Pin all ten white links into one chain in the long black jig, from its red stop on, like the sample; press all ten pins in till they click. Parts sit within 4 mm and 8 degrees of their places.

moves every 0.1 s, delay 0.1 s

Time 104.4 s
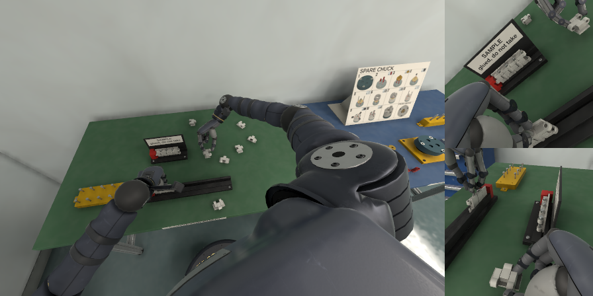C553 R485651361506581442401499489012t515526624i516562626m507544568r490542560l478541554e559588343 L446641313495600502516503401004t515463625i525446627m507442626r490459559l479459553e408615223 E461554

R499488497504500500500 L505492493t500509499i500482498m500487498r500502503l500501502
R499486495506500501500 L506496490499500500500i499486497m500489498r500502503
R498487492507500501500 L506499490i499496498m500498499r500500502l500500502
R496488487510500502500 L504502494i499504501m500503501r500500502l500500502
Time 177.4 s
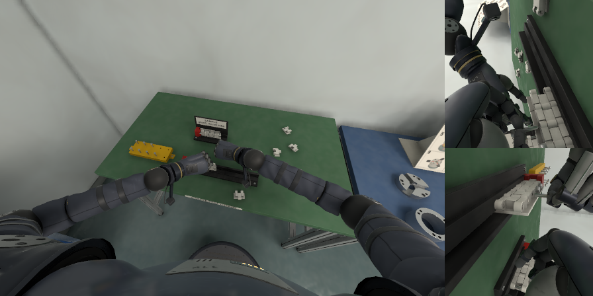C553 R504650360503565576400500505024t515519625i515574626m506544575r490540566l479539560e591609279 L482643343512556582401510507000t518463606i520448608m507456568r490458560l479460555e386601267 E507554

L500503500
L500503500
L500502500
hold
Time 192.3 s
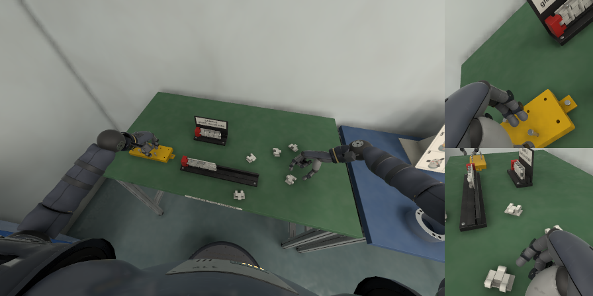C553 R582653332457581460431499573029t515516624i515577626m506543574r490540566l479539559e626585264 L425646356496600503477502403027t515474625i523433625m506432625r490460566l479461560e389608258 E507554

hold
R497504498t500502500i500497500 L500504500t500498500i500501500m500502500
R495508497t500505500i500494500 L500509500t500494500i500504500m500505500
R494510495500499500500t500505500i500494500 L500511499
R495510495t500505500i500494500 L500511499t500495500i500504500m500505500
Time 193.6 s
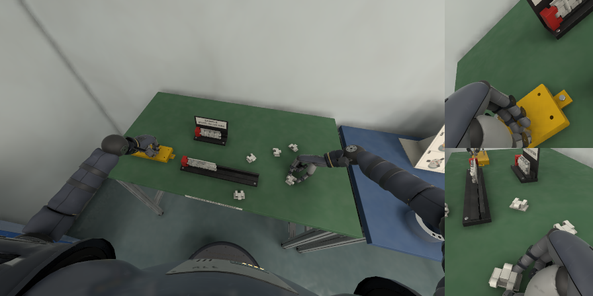C553 R579658330457581460431499572013t515525625i516562627m506543574r490540566l479539559e625587264 L425651356496600503477502403002t515461625i524443626m506446626r490460566l479461560e391609257 E507554

Rt501515497i501489496m500500497r500500497l501500497 Lt500492497m500501498r500500497l500500497
R500500500t501516497i502489496 L500499500l501500497
R500496500m500500497r500500497l501501497 L500496500t501492498i499504499m500503499r500500497
R500492500t501513497i502488496m500500497r500500497l501501497 L500492500t501494498i498506498r500500497l501499498
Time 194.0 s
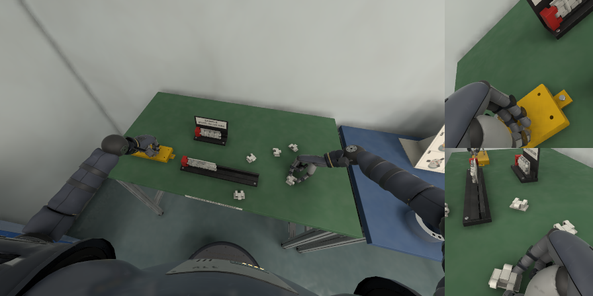C553 R579658330457581460431499572011t515525625i515560626m507543572r490540563l479539557e625587264 L425651355496600503477502403000t515459624i524442625m506446625r490460564l479461557e390609257 E507554

R500484500t501511497i502488496m500500497 L500487500
R500479500t501507498i501492497m500500497r500500497l500500498 L500482500
R500484500t501506499i501493498m500500497l499501499 L500477500i499505499r500499498l500499498
Rr499501499 L500476500
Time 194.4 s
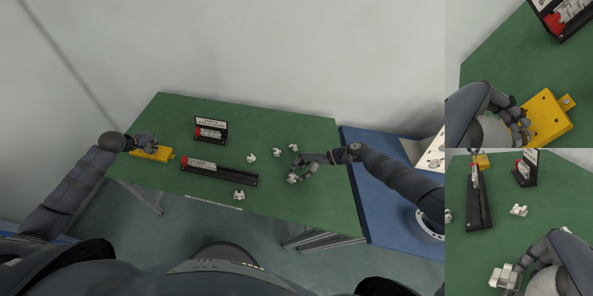C553 R579652330457581460431499572011t515526624i516561626m507544568r491540560l479540554e627584262 L425646355496600503477502403000t515459624i524443625m506448625r490460561l479460555e389608258 E507554

Rm500501499 L500485500
Rr500502500
hold
L500499500
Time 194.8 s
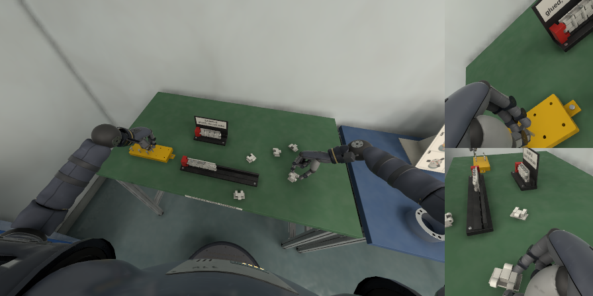C553 R579651330457581460431499572012t515526625i516561626m507544566r490542559l478541553e627583262 L425640355496600503477502403000t515459624i524443626m506448625r491459559l479459554e387606259 E507554

R499498500
R498490500502499498500
R494482499505498495500
R480480498510496490500e510482494 L500500500
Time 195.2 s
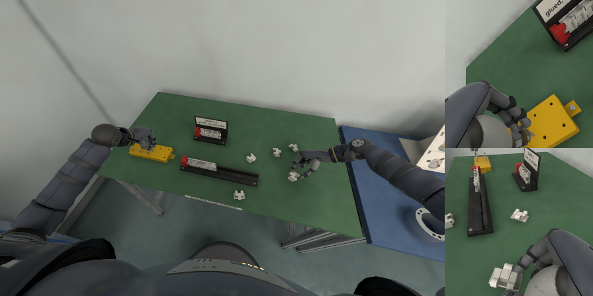C553 R578648330459583461430499571012t515526625i516561626m507544566r490542559l478541553e628583261 L425639355496600503477502403000t515459624i524443626m506448625r491459559l479459554e387606259 E507554

R467483497515494486500e509481497
R460487497518493485500
R457490496519492485500
R457493496520492485500
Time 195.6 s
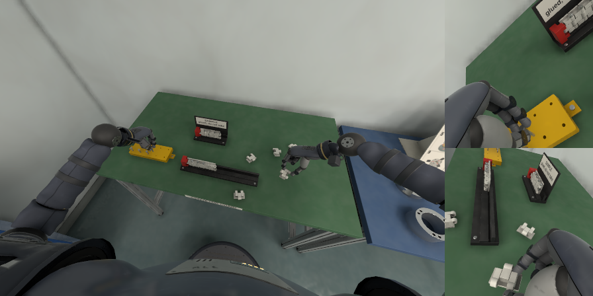C553 R565642330480596478424499565012t515526625i516561626m507544566r490542559l478541553e631576260 L425639356496600503477502403000t515459624i524443626m506448625r491459559l479459554e388606259 E507554

R458495496521492485500
R459497495522492486500 Li499506498m500501500r499499499
R459498496522492487500
R459500496522492487500t500508498
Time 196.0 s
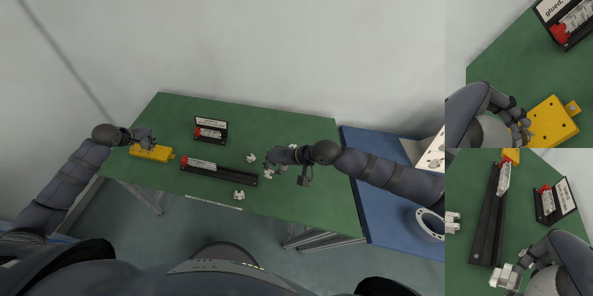C553 R547640329503600508416498554012t515526625i516561626m507544566r490542559l478541553e629576264 L425639356496600503477502403000t515459624i524443626m506448625r490459559l479459554e388606259 E507554

R460500496523492488500t500507498
R461501496524492489500 Lt501495499i499505498m500501499
R461501496525492489500 Li499504498r500500501
R460501496525492490500 Ll500501501
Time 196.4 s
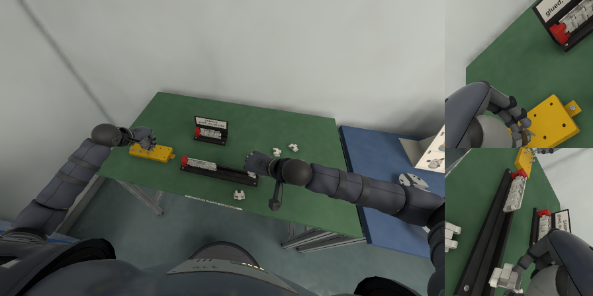C553 R531640328516590541410497543012t515526624i516561626m507544566r490542559l478541553e621587270 L425639356496600503477502403000t515459625i524444626m506448625r490458559l479459554e388606259 E507554

R460501496525492491500t501508499i501491498
R460501497525492491500t501510498i501490497m500500499r499500499l500500499e467530504 Lr500500501
R461502498524493492500t501511498i502489497m500500498r499500498l500501499e467527503
R467507500522493494500t501510498i502490497m500500497r500501498l500501498e472524499
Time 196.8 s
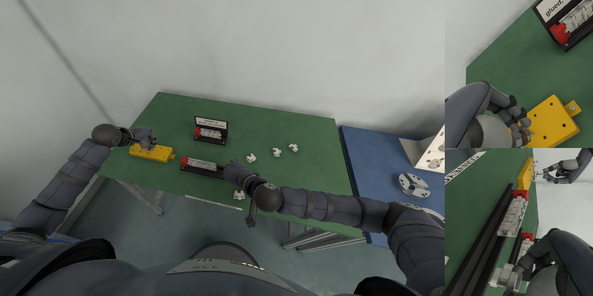C553 R513640328520566572405496530012t515526624i515561626m507545566r490542559l478541553e607602273 L425640356496600503477502403000t516459625i524443625m506448625r490459560l478460555e388606259 E507554

R474513502519494495500t501511498i502489497r500501498e478521495
R486515504513496497500t501512497i502488496e487513494
R496515505506498499500t501508498i501492497
R501510504502499499500t500507499i500493498
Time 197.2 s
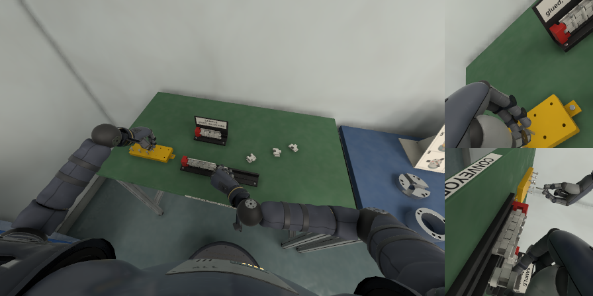C553 R504645330518546587403496523011t515526624i516561626m507545563r490543557l478542551e598611271 L425640356496600503477502403000t516459625i524443625m506448625r490459560l478460555e388606259 E507554

R501504501501499500500t500506499m500500502r500499501l501499501
Rr500499502l501499502
R501500500m500500503
hold
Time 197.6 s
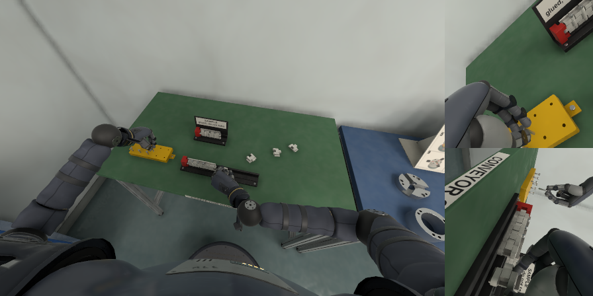C553 R504647330517545587402496522012t515526625i515562626m507544565r490542558l479541552e597611270 L425640356496600503477502403000t516459625i524443625m506448625r490459560l478460555e388606259 E507554

hold
R500499501
hold
hold
hold
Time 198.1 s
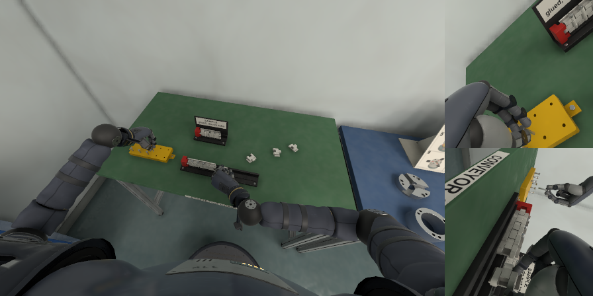C553 R504646331517545587402496522012t515526625i515562626m507544566r490542559l479541553e598611271 L425640356496600503477502403000t516459625i524443625m506448625r490459560l478460555e388606259 E507554

R502501502502496499500
R503502504504493497500
R504502505504495498500
R502502505
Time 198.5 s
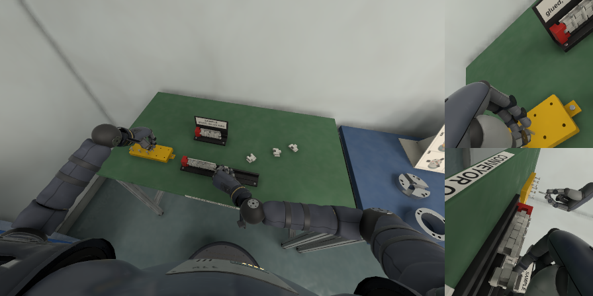C553 R505647332513542590401497516012t515526625i515562626m507544566r490542559l479541553e599610271 L425640356496600503477502403000t516459625i524443625m506448625r490459560l478460555e388606259 E507554

R501503504500500500500
R500503502
R500504501499500500500
R500505500498500501500
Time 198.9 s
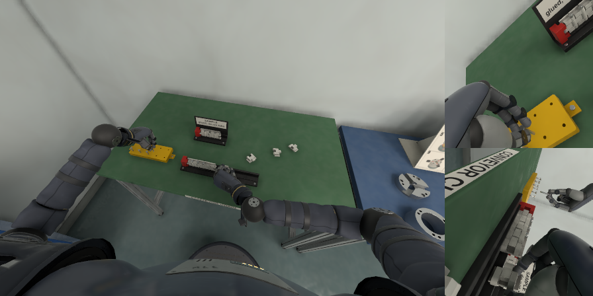C553 R505648333513541590401497515012t515526625i515562626m507544566r490542559l479541553e600610271 L425640356496600503477502403000t516459625i524443625m506448625r490459560l478460555e388606259 E507554

R501504501496500501500
R501502501495500501500
hold
hold
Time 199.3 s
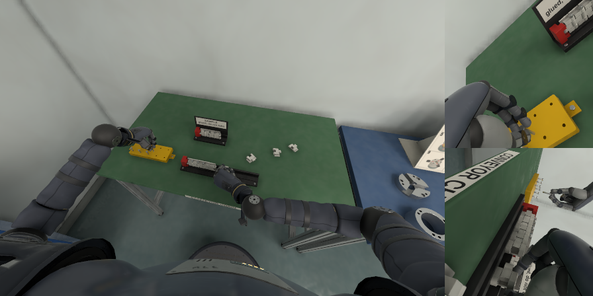C553 R505650333512546588401497515012t515526625i515562626m507544566r490542559l479541553e600609271 L425640356496600503477502403000t516459625i524443625m506448625r490459560l478460555e388606259 E507554

hold
hold
R500501499
hold
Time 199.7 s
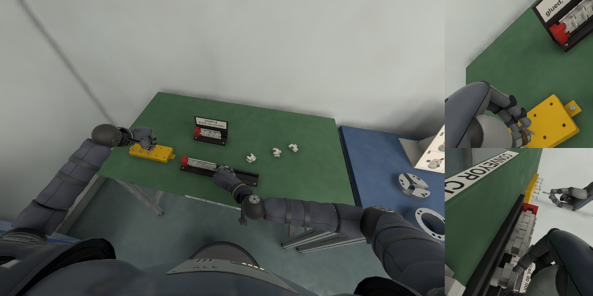C553 R505650333512546588401497515012t515526625i515562626m507544566r490542559l479541553e600609272 L425640356496600503477502403000t516459625i524443625m506448625r490459560l478460555e388606259 E507554

hold
Rt501507498i502491497
R500501500i502492498
Rt501508498i502491497
